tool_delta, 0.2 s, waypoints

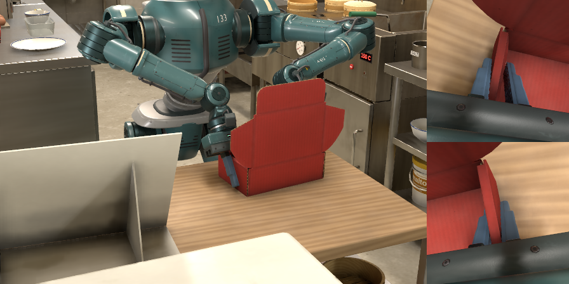R 58 658 1451, 27 83 -49, -88 1 -47, 9. L 240 639 1547, 25 82 -51, -88 -3 -48, 19. Base. Camera 680, 0 36 93, 100 0 0

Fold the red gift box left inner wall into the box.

R494500508500501500498 L502496501504500501510 B500500500
